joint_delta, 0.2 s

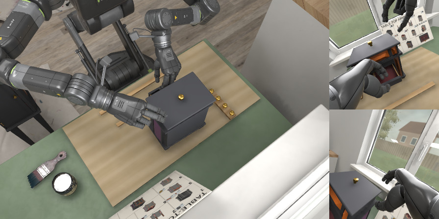R joints 97 58 -85 94 93 -26 17, 619 -189 1088, 35 50 -79, 79 29 53, 60, tips 15 9 125, 24 84 125, 7 84 126, -10 40 66, -22 39 59. L joints 67 11 -58 109 31 -94 75, 488 -68 973, 7 -30 -95, -100 4 -9, 20, tips 15 -29 124, 24 -64 125, 7 -64 125, -10 -40 66, -21 -39 60. Torso joints 256. Base. Camera 926 -383 1887, -34 26 -90, 59 80 1

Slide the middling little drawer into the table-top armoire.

R501500500501499499501501t500500500i500500500m500500500r500500500l500500500 L497515463565442498539500t500500500i500500500m501500500r500500500l500500500 B500500500
